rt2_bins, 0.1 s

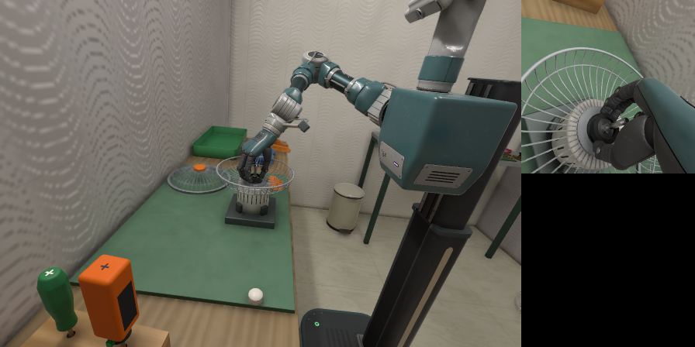R 450 -52 146, 0 0 -100, 77 64 0, 34, tips 14 23 124, 24 72 125, 6 73 125, -10 40 64, -21 39 57. Base. Camera 420 621 464, 2 -91 -42, -99 -6 8

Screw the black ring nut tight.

0 128 128 128 128 128 92 206 128 129 127 128 127 128 128 126 128 128 128 127 128 128 128 128 128 128
